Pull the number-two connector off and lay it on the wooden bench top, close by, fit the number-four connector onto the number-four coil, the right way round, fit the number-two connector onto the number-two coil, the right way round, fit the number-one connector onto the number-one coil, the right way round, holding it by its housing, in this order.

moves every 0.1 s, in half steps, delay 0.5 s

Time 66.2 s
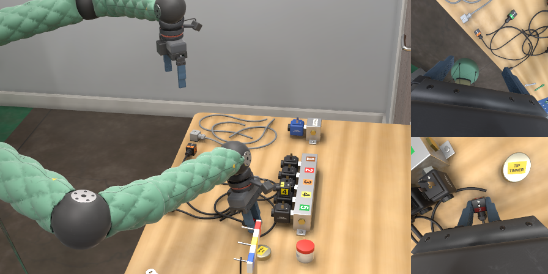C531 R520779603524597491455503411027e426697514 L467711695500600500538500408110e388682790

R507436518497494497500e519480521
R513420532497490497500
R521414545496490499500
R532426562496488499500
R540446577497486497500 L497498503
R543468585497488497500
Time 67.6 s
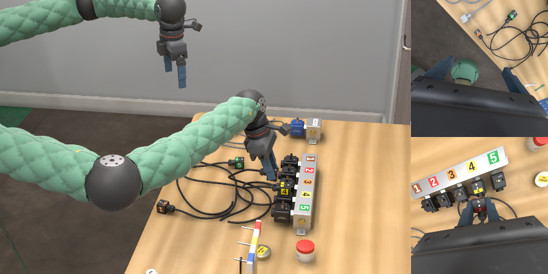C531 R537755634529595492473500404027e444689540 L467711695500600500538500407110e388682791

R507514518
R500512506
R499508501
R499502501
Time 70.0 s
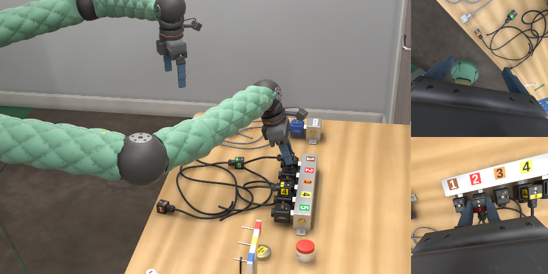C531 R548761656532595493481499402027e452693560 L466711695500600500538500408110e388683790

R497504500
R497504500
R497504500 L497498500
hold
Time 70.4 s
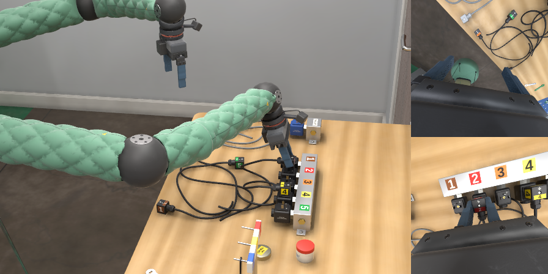C531 R548763656532595493481499402027e452694560 L467711695500600500538500408110e388683790

hold
hold
R497510500
R497516500
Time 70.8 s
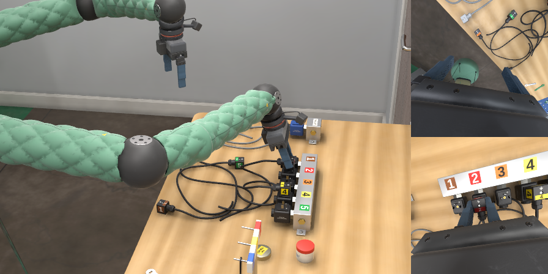C531 R548764656532594493481499402027e452694560 L466711695500600500538500408110e388683790

R496522499
R496526499
R496528499
R497526500
hold
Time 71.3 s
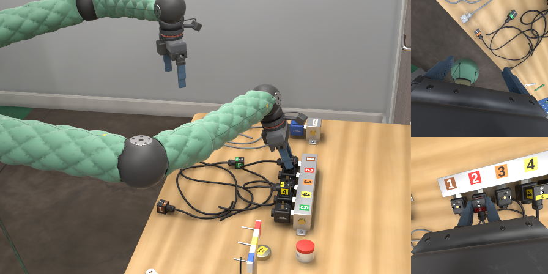C531 R548765656532594493481500402027e452695560 L466711695500600500538500408110e388683790

hold
R496522499499498501500
hold
R496520499
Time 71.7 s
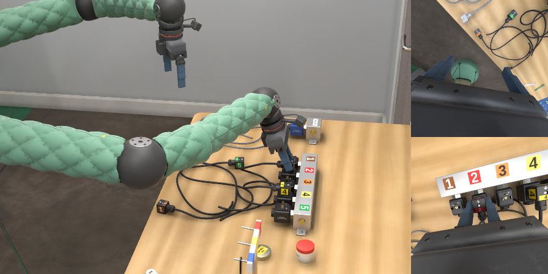C531 R548766656533594494481500402027e452696561 L466711695500600500538500408110e388683790

R496508499
R496496499
R496492499e506498517
R496490499
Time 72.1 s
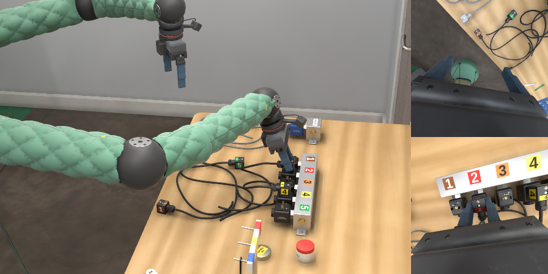C531 R548766656533594494482500402027e452696560 L466711695500600500538500408110e388683790

hold
hold
hold
hold
R497492500497500500525
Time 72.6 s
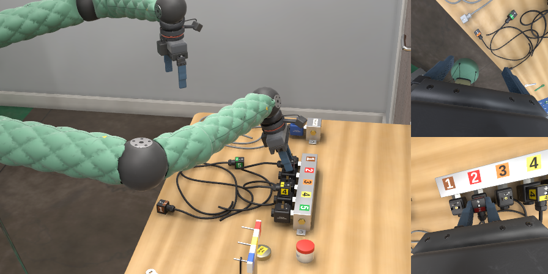C531 R548766656532594494482500402027e452695560 L467712695500600500538500408110e388684790

R497496500
hold
R496498501500500500500
hold
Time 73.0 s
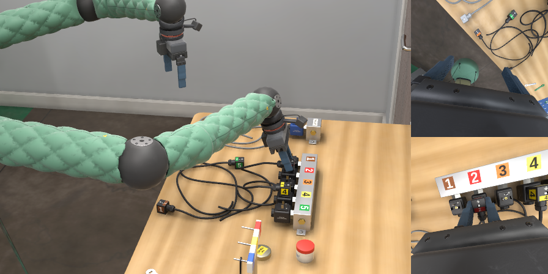C531 R548766656532594494482500402027e452694560 L467711695500600500538500408110e388683790

R499498501
hold
hold
hold
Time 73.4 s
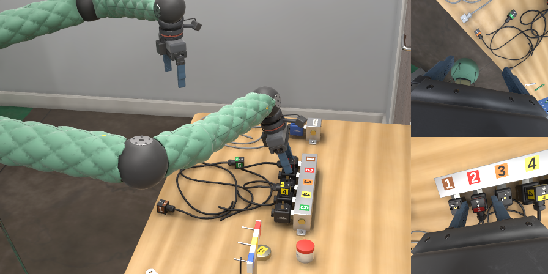C531 R548766655532594493482499402052e452694560 L466711695500600500538500407110e388683790

R496476501
R494458500500498500500
R487454499500488500500
R474464495500476500500
R457472489500458500500
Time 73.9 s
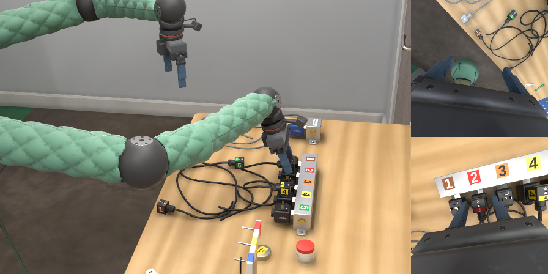C531 R548767655532594493482499402052e452695560 L466711695500600500538500408110e388684790

R445478488499446501503e482498452
R435482484500440503500e479498447
R429484487500436503500e476504447
R425490483500436503500e473510444
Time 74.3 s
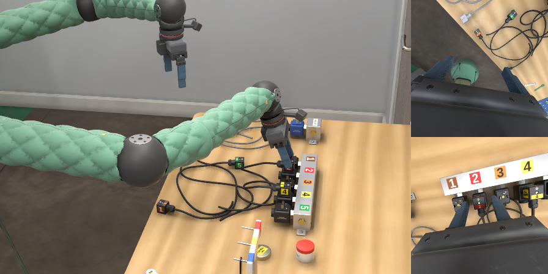C531 R546760655533594495487499401052e451692556 L466711695500600500538500407110e388684790

R423494484499436501500e474510450
R425498483499438501500e474512452
R425498483500436503500e477514461
R423500482499436504503e475512462 Le507506490
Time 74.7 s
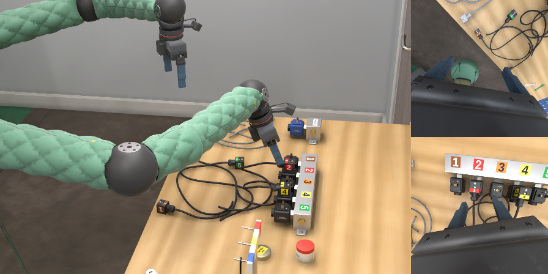C531 R535756652531595507526499403055e445690542 L466711695500600500538500408110e388684790

R425498483499438501500e480506469
R423500482499438501500
R426496482499438501500
R425500480497436503500
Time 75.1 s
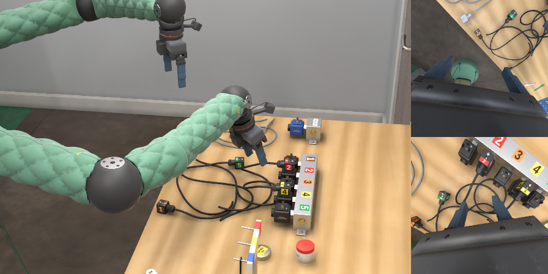C531 R520755649524595520566498425055e438692529 L466711695500600500538500408110e388684790

R425500480499436501500
R425502480499438501503
R425506480497438500500e487504485 Le508506489
R427510480497438500500e490502487
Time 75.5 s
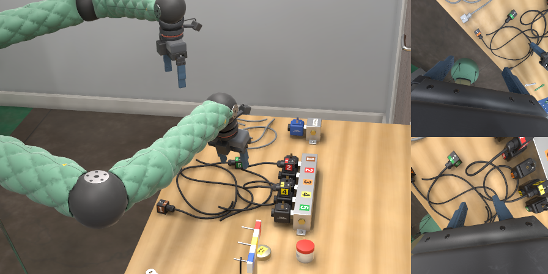C531 R504755644512595527593499462058e431692520 L466711695500600500538500408110e388683790

R427512477497436500500
R430518480499438501500
R432522479499438501500
R435528479497438500500
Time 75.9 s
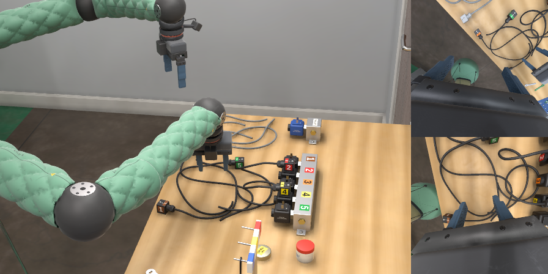C531 R489756640499596529600499507061e427693514 L466711695500600500538500408110e388683790

R435530479497436500503e500510500
R439534480497438500500e503506503
R443532481499442499500
R456522485499458499500
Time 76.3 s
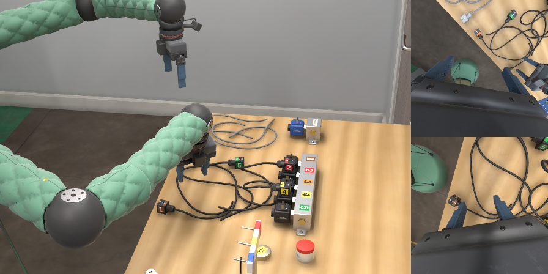C531 R474760635487596524586499551061e423695510 L466711695500600500538500408110e388684790

R472512492500474500500
R484504496500486500500
R491502497
R494500500499496499500
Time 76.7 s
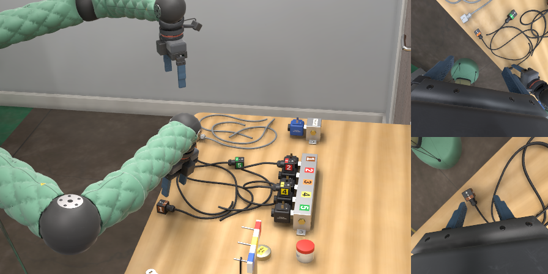C531 R462767630478596515555500583064e422696508 L466711695500600500538500408110e388684790

hold
hold
R497496500
hold
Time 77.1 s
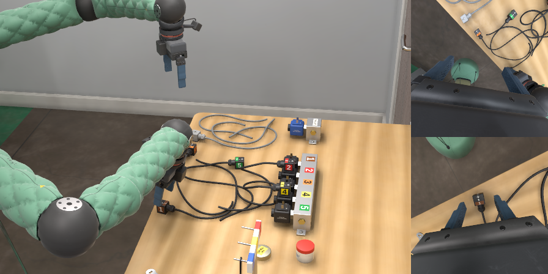C531 R457770628476597511539500592064e421697508 L466711695500600500538500408110e388684790

hold
hold
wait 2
R499498501
hold
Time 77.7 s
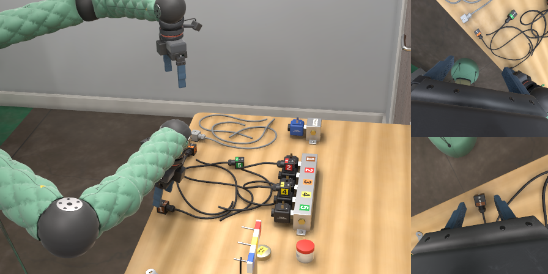C531 R456771628477597510538500593064e421697508 L466711695500600500538500408110e388684790

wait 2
R496508501500502500500
R494522503500504500495
R494528503
R496526501500502500492
R496524501
R496522501
R496512501
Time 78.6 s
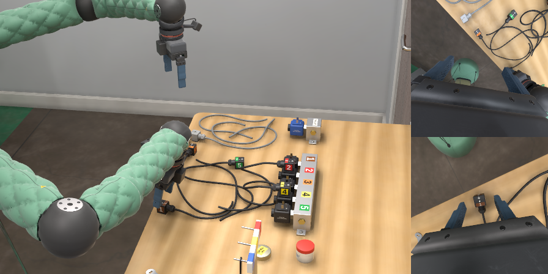C531 R456773629477597510539500592064e421698508 L466711695500600500538500408110e388684790

hold
R499496501500500500500
R499496501500500500460
R497496500500500500460
